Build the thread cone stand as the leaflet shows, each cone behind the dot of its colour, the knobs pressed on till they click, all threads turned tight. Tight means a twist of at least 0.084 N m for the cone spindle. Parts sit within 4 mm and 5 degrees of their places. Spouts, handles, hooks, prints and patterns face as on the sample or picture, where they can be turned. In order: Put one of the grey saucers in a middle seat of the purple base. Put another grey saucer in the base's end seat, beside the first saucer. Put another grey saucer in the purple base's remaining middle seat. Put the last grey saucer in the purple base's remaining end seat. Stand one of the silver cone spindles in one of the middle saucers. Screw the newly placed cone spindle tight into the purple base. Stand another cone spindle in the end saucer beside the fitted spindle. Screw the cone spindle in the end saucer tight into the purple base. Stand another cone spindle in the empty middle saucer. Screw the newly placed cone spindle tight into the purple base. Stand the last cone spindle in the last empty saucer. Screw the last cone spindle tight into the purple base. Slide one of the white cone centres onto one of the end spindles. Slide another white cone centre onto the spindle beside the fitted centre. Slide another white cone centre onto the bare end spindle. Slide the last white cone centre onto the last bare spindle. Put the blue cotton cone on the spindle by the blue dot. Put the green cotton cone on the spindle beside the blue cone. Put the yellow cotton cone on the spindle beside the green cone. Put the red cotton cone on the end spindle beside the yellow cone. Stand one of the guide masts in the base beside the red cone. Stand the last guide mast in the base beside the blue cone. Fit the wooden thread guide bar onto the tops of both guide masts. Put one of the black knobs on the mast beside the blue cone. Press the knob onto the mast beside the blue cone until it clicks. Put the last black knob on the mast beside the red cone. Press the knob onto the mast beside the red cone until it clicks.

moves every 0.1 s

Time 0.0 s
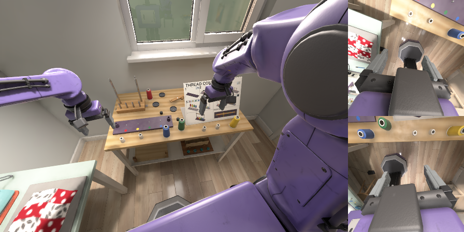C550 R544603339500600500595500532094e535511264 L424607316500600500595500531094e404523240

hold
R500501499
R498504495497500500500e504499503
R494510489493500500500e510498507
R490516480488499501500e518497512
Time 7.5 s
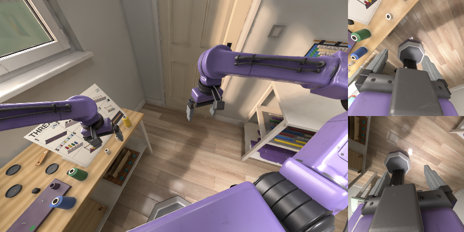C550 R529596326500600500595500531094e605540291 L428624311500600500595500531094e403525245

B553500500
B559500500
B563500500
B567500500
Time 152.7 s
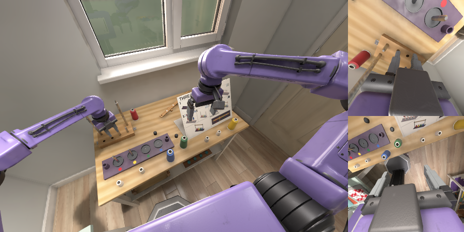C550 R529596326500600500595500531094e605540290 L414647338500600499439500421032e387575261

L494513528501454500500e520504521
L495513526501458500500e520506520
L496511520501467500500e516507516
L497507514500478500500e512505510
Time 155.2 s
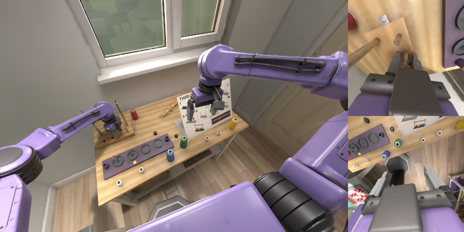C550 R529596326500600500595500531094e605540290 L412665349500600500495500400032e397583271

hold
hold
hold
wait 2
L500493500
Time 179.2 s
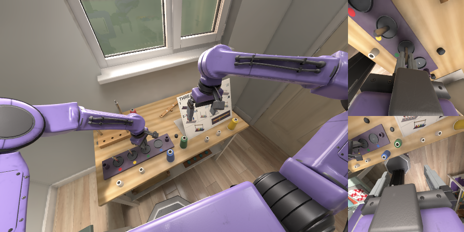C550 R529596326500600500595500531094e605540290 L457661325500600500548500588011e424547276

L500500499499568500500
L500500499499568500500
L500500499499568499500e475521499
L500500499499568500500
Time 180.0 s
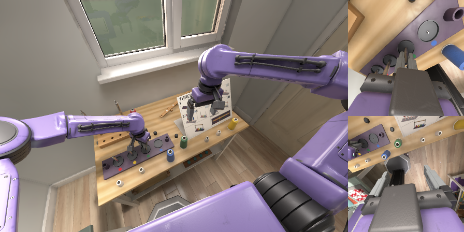C550 R529596326500600500595500531094e605540290 L458661325500600500587500451011e409560275

L500500499500568500500
L500500499500568500500e486521497
L500500499500568500500
L500500499500568500500e487520496
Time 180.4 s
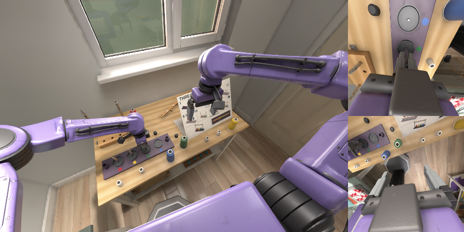C550 R529596326500600500595500531094e605540290 L457661325499600500527500404011e404566274

L500500499500568500500
L500500499500568500500e491518497
L500500499500568500500
L500500499500568500500e493518497
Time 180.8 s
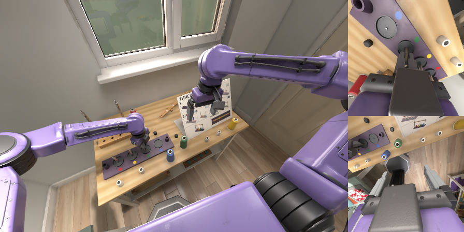C550 R529596326500600500595500531094e605540290 L457661325499600500451500413011e401572273

L500500500500568500500
L500500500500568500500e494517497
L500500500500568500500
Re500499501 L500500499500568500500e494516496
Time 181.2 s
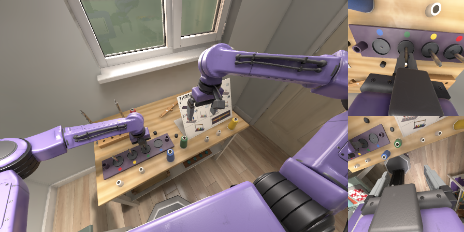C550 R529595326500600500595500531094e605539290 L457661325500600501407500464011e399577272

L500500499500568500500
L500500499500568500500e494516495
L500500499500568500500
L500500499500569500500e496516496
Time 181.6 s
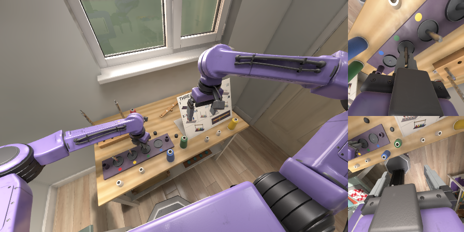C550 R529596326500600500595500531094e605540290 L457661325500600501413500550011e397582271

L500500499500569500500
L500500499500557500500
L500500499500535500500
hold
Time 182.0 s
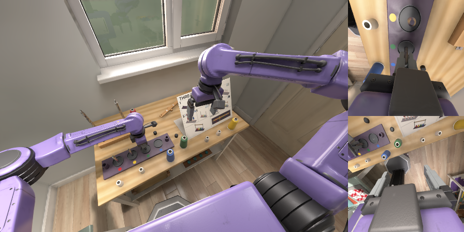C550 R529595326500600500595500531094e605540290 L457661325501600500463500593011e397585270

hold
L500500499500501500500
hold
hold
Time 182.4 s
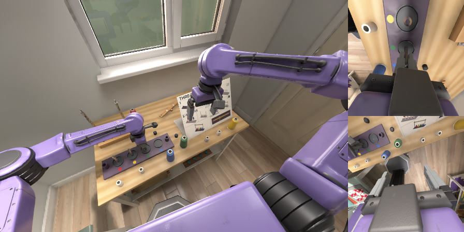C550 R529595326500600500595500531094e605540290 L457661325501600500467500595011e397585270

L500500499500499500511
hold
hold
L500499500500500500500
L500499501500497500500
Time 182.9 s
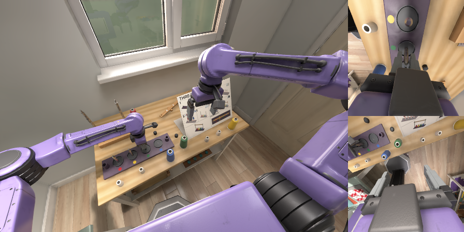C550 R529595326500600500595500531094e605540290 L457661325501600500467500594022e397585270

L500500501500478500500e500498500
L500500500500457500500
L500500500500441500500e503491503
L500500500500435500500
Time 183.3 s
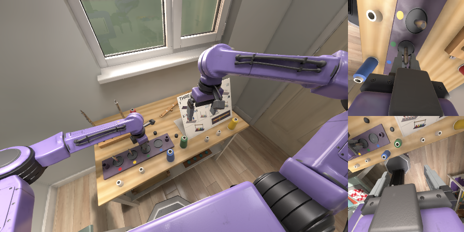C550 R529596326500600500595500531094e605540290 L457661325500600500434500575022e397584271

L500500500500433500500e502490502
L500500500500433500500
L500500500500433500500
L500499500500432500500e504486503
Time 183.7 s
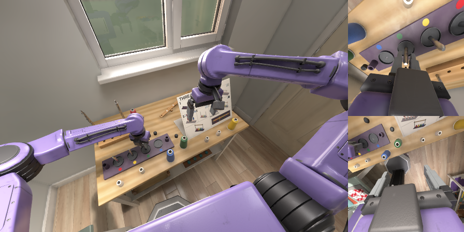C550 R529596326500600500595500531094e605540290 L457662325500600501400500508022e398580272

L500500500500432500500
L500500499500432500500
L500499500500433500500e506483503
L500499499500433500500
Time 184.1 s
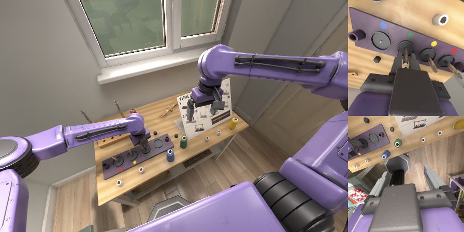C550 R529596326500600500595500531094e605540290 L457661325500600501424500435022e400574273

L500500500500433500500e507486503
L499500500500432500500
L500500500500432500500e508486503
L500499500500432500500
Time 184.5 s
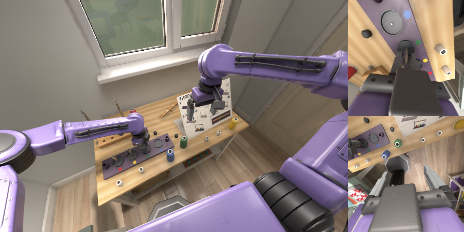C550 R529596326500600500595500531094e605540290 L457661325499600500493500400022e402569274

L500499500500433500500e510484503
L500500500500433500500
L500500500500433500500e511483502
L500500500500432500500
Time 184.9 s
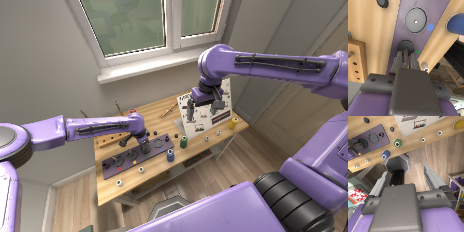C550 R529596326500600500595500531094e605540290 L458661325499600500565500424022e406563275

L500500500500432500500e513483502
L500500500500432500500
L500500499500433499500
L500499500500433499500e517481501
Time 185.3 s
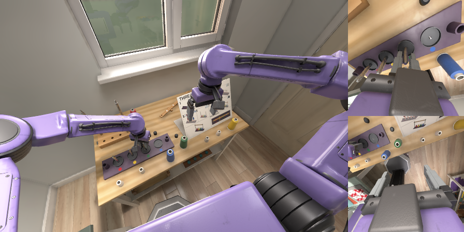C550 R529596326500600500595500531094e605540290 L458661325500600499600500492022e411557275

L500499500500433500500
L499499500500432500500e520482501
L499500500500432500500
L500500500500433500500
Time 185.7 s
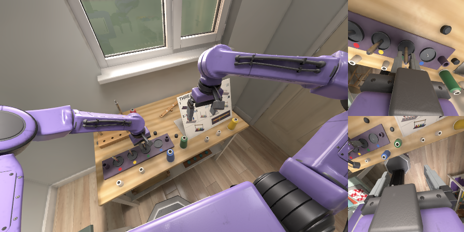C550 R529596326500600500595500531094e605540290 L457661325500600500576500565022e418551276

L500500500500433500500e526484500
L500499500500436500500
L500500500500454500500
hold
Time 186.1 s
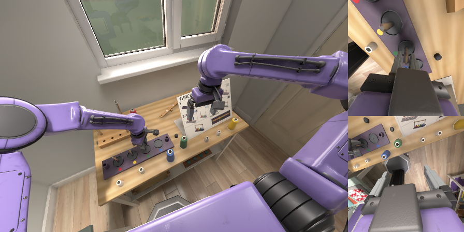C550 R529596326500600500595500531094e605540290 L458661325501600500520500598022e427545276

L499500500
hold
hold
L500500500500500500500
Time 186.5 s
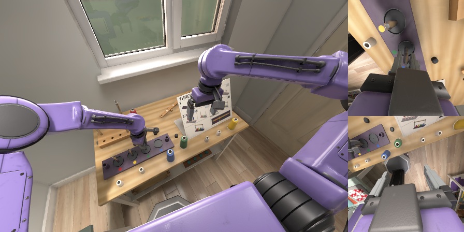C550 R529596326500600500595500531094e605540290 L457661325501600500507500600022e428545276

L500500500500500500478
hold
hold
hold
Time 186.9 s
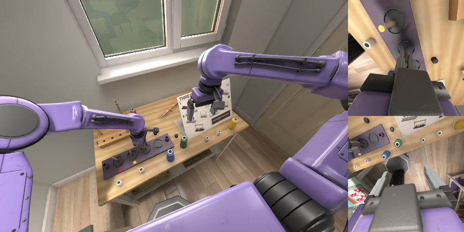C550 R529596326500600500595500531094e605540290 L457661325501600500507500600011e428545276

L500500499500512500500
L500500499500532500500e484508500
L500500499500551500500
L500500499500562500500
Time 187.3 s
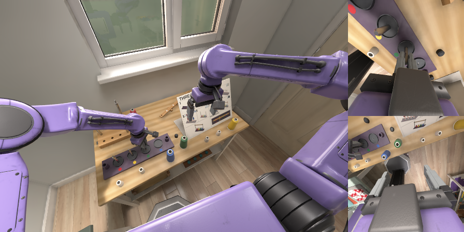C550 R529596326500600500595500531094e605540290 L457661325500600500543500590011e424547275

L500500499500567500500e473518500
L500500499500567500500
L500500499500568500500e474521499
L500500499500567500500
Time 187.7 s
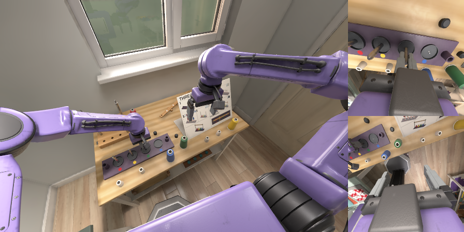C550 R529596326500600500595500531094e605540290 L457661325500600500594500534011e416552275

L500500499500568500500e479521499
L500500499499567500500
L500500499499567500500e481522498
L500500499499567500500
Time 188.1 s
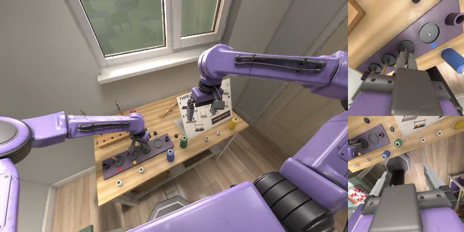C550 R529596326500600500595500531094e605540290 L457661325500600500591500459011e409559275

L500500499499567500500
L500500499500567500500e486519497
L500500499500567500500
L500500499500567500500e488520497
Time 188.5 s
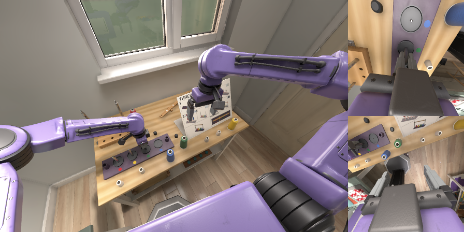C550 R529596326500600500595500531094e605540290 L457661325500600500536500407011e404566274

L500500499500567500500
L500500499500567500500e489519496
L500500499500568500500
L500500499500568500500e491518496
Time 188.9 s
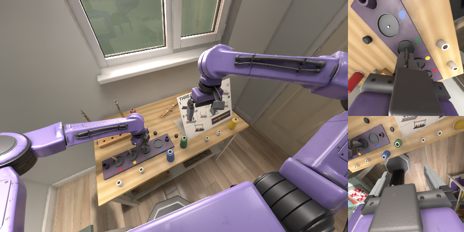C550 R529596326500600500595500531094e605540290 L457662325500600500459500409011e401572273

L500500500500567500500
L500500500500567500500e494516497
L500500500500567500500
L500500500500567500500e494515497
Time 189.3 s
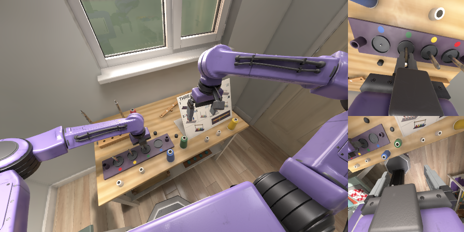C550 R529596326500600500595500531094e605540290 L457662325500600500407500464011e399577272

L500500500500567500500
L500500500500567500500e495516496
L500500500500567500500
L500500500500567500500e496516496
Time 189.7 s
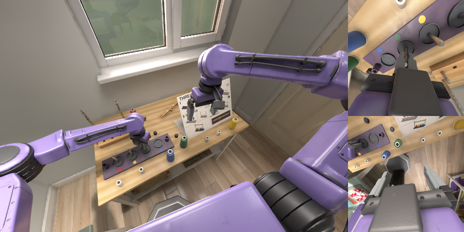C550 R529596326500600500595500531094e605540290 L457661325500600500408500539011e398581271

L500500500500567500500
L500500500500568500500e497516496
L500500499500556500500
L500500499500535500500
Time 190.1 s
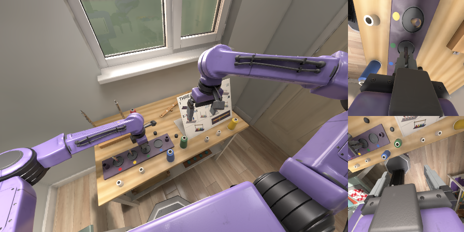C550 R529596326500600500595500531094e605540290 L457661325500600500456500590011e397586270

L500500499500517500500
hold
hold
hold
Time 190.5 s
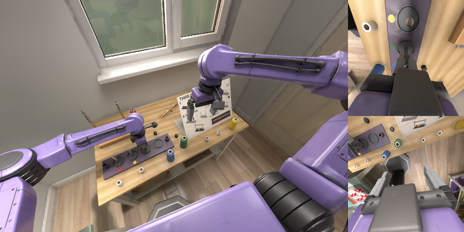C550 R529596326500600500595500531094e605540290 L457661325500600500464500593011e397587270

L501500500500500500511
hold
L500500500
hold
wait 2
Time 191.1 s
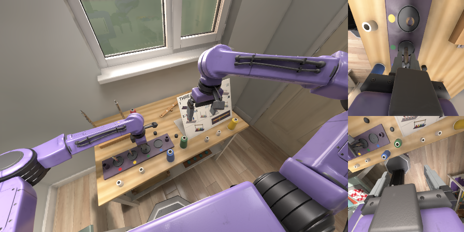C550 R529596326500600500595500531094e605540290 L457662325500600500464500593022e397587270

L500493500
L500485500
L500471500500497500500
L499462499500492500500
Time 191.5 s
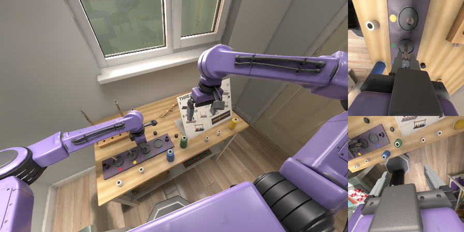C550 R529596326500600500595500531094e605540290 L457656325500600500462500592022e396584270

L496465500500479500500e495479498
L494476500500465500500
L492487500500455500500
L491491500500451500500
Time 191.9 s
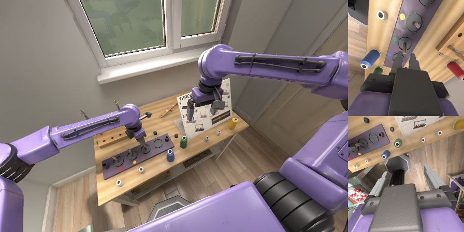C550 R529596326500600500595500531094e605540290 L455648325500600501429500571022e395577269

L491492500500451500500e497483496
L491492500500450500500e497486496
L492493500500450500500
L491493500500450500500
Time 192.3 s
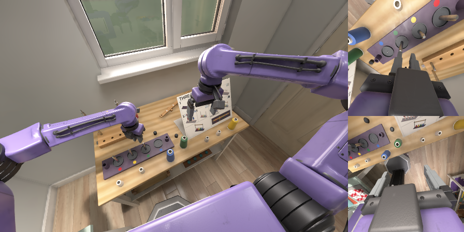C550 R529596326500600500595500531094e605540290 L453645325500600501402500521022e394571268

L491495500500450500500
L491496500500450499500e498487496
L491497500500450500500e500486497
L491498500500450500500e500488497
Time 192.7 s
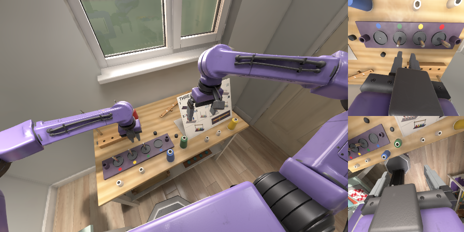C550 R529596326500600500595500531094e605540290 L449644325500600501407500463022e393566267

L492498500500450500500e501486497
L492499500500450500500e501487497
L491499500500450500500e502485497
L491500500500450500500e503486498
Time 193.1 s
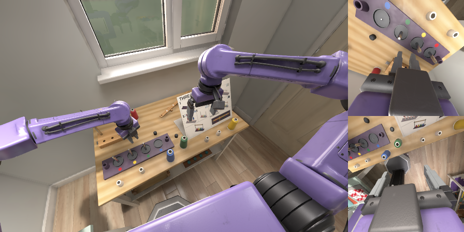C550 R529596326500600500595500531094e605540290 L447643325500600501443500418022e394562266

L491500500500451500500e503486498
L491501500500451500500e503487498
L492501500500450500500e504487498
L492501500500450500500
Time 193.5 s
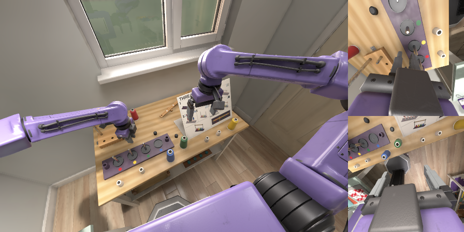C550 R529596326500600500595500531094e605540290 L444644325499600500497500400022e395557265

L492501500500450500500
L491502500500450500500
L491502500500450500500e505488498
L491503500500451500500
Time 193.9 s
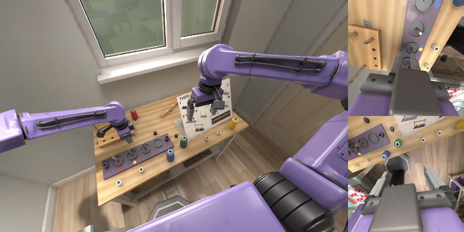C550 R529596326500600500595500531094e605540290 L441644325499600500552500415022e397552264

L492502500500453499500
L492502500500457499500
L494501500500466500500
L496501499500476500500
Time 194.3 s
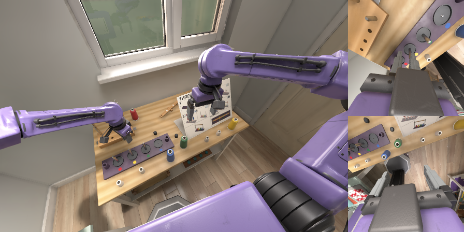C550 R529596326500600500595500531094e605540290 L439645325500600500585500448022e399548264

L498501500500487500500e501498500
L499501500500494500500
hold
hold
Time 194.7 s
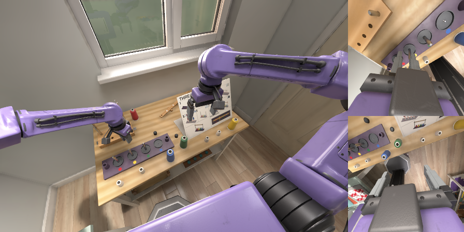C550 R529596326500600500595500531094e605540290 L438645325500600500589500455022e400548264

hold
B500500499
B500500489
B500500471
R501500500 L501499500 B500500454
